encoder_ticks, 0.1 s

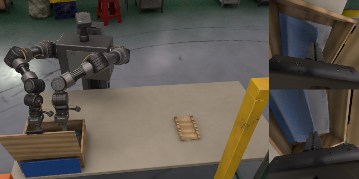R joints 116 7 -125 75 -55 19 57, 675 -110 148, 27 7 -96, 93 23 28, 4. L joints 117 -8 -126 70 -62 22 92, 644 26 149, 27 6 -96, 93 22 28, 4. Torso joints 642. Base. Camera 1569 520 1259, -77 -9 -63, -12 99 1
3365,2133,624,2899,1418,2267,2699,4,3379,1961,619,2844,1345,2297,3094,4,642,0,0,2048

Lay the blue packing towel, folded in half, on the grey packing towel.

3354,2128,621,2885,1427,2256,2694,0,3370,1957,611,2835,1350,2283,3090,0,642,0,0,2048
